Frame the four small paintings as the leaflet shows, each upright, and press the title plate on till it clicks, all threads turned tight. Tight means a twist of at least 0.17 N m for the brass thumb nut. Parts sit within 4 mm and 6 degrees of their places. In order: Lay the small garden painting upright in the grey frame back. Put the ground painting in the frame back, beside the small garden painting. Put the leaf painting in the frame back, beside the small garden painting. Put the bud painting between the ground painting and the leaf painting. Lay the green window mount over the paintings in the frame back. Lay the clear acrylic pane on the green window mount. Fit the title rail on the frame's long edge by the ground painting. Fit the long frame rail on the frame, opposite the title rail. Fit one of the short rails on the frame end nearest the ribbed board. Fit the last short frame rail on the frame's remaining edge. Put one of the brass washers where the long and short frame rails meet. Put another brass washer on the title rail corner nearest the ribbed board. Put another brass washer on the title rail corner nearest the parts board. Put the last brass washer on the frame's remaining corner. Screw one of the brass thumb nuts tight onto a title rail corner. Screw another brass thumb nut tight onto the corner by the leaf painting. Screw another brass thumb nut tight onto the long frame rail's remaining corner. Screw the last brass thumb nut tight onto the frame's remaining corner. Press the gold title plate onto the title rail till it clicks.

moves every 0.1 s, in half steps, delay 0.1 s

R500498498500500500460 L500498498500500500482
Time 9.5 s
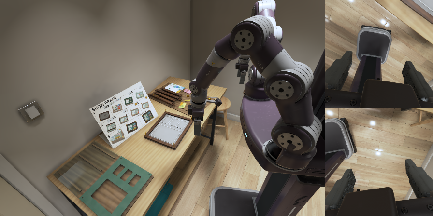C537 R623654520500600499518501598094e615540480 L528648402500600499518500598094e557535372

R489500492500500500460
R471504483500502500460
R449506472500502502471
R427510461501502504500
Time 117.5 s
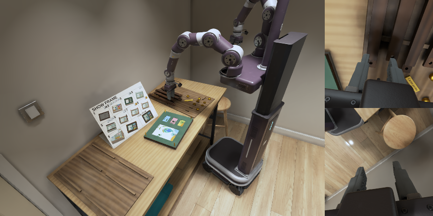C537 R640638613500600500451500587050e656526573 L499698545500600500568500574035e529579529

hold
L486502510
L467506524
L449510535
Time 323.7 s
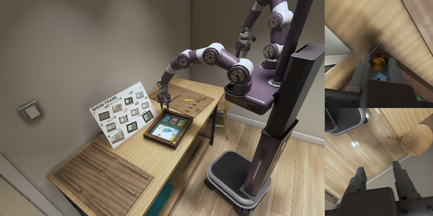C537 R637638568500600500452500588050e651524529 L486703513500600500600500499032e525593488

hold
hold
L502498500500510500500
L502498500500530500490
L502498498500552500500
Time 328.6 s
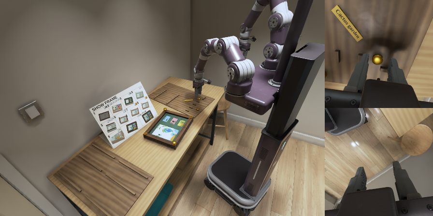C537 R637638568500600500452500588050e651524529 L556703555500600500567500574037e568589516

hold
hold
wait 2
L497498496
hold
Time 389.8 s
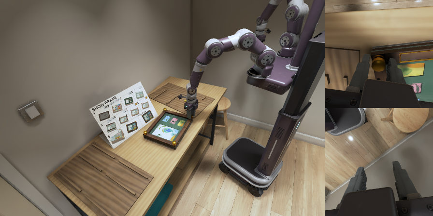C537 R682638608500600500452500588050e697524570 L533702486501600500434500425034e563581487

L502498500500428502500
L502498500500460502500
hold
L502498500500498500500
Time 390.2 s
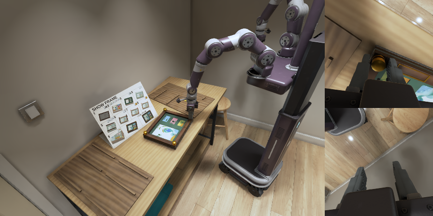C537 R682638608500600500452500588050e697524570 L533702486500600500473500404034e563581487

hold
hold
L502496500500502500482
hold
hold
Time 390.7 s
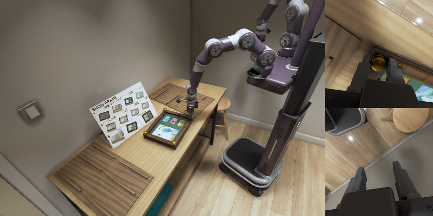C537 R682638608500600500452500588050e697524570 L533702487500600500474500404024e563581487

hold
L502498500500504500500
L502498500500524500500
L502498500500550500500
L502498500500580500500
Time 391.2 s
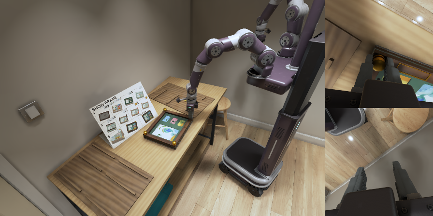C537 R682638608500600500452500588050e697524570 L533702487500600500470500405024e563581487

L502498500500602500500
L502498500500612500500
L502498500500614500500
L502498500498614500500
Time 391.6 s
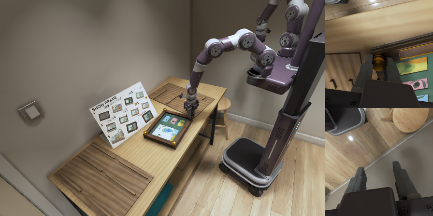C537 R682638608500600500452500588050e697524570 L533702487501600500412501453024e563581487

L502498500498614500500
L502498500500614500500
L502498500500612500500
L502498500500614500500
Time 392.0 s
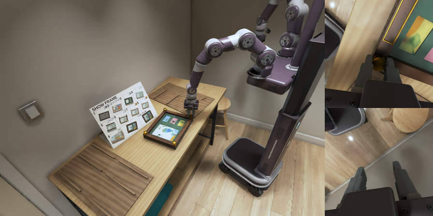C537 R682638608500600500452500587050e697524570 L533702487500600500407500538024e563581487

L502498500500614500500
L502498500498614500500
L502498500498614500500
L502498500500614500500
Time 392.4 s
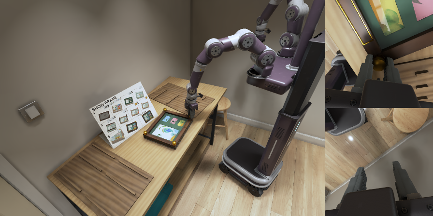C537 R682638608500600500452500588050e697524570 L533702487500600500470500595024e563581487

L502498500500614500500
L502498500498614500500
L502498500498614500500
L502498500498614500500
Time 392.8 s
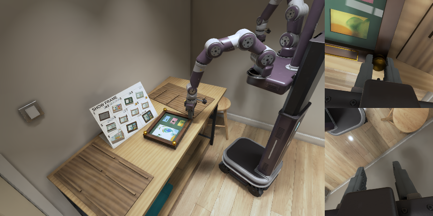C537 R682638608500600500452500588050e697524570 L533702486500600500554500584024e563581487

Re498500500 L502498500498614500500e506504501
L502498500498614500500
L502498500500614502490
L502498500500614502500
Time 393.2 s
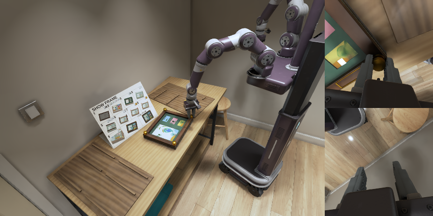C537 R682638608500600500452500587050e697524570 L533702486500600500599500512024e563582487

L502498500498614500500
L502498500498614500500
L502498500500610500500
L502498500500594500500
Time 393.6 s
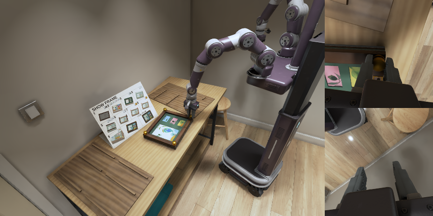C537 R682638608500600500452500588050e697524570 L533702486500600500573500431023e563582487

L502498500500572500500
L502498500500540500500
L502498500500514500500
hold
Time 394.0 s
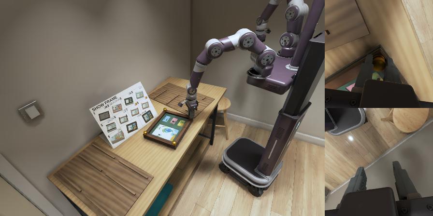C537 R682638608500600500452500588050e697524570 L533702487500600500528500404023e563582487

hold
L502498500500498500510
hold
hold
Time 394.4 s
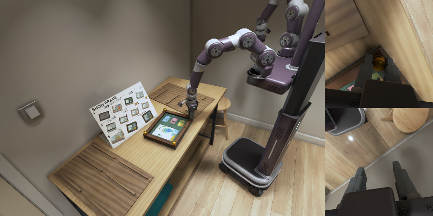C537 R682638608500600500452500588050e697524570 L533702487500600500525500403033e563582487

L502496500
L502496500500496500500
L502498500500476500500
L502498500500450502500
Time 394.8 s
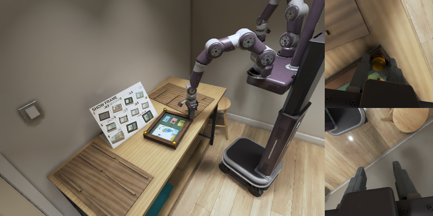C537 R682638608500600500452500588050e697524570 L533702487501600500530500404033e563582487

L502498500500420502500
L504498499502398500500
L504498499502388500500
L502498500500386500500
